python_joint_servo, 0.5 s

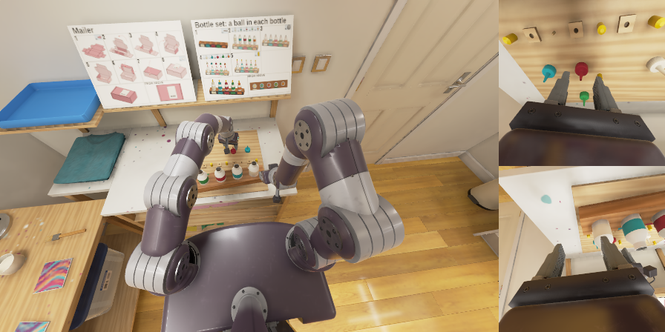R joints -10 -1 51 126 8 -32 -2, 382 -147 154, 58 3 -81, -8 100 -1, 68. L joints -17 60 15 56 0 35 0, 617 13 87, 24 -7 -97, 30 95 0, 45. Torso joints 795. Base. Camera 12 -10 807, 54 -7 -84, -13 -99 0
right.servo_j([-0.181, -0.018, 0.882, 2.207, 0.136, -0.554, -0.039])
right.gripper.move(0.068)
left.servo_j([-0.305, 1.048, 0.254, 0.985, 0.000, 0.603, 0.002])
left.gripper.move(0.045)
torso.move(0.795)
base.move(0.000, 0.000, 0.000)

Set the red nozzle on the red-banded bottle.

right.servo_j([-0.593, 0.249, 1.252, 1.846, 0.255, -1.270, 0.061])
left.servo_j([-0.307, 1.127, 0.134, 1.037, 0.005, 0.576, -0.002])
torso.move(0.793)
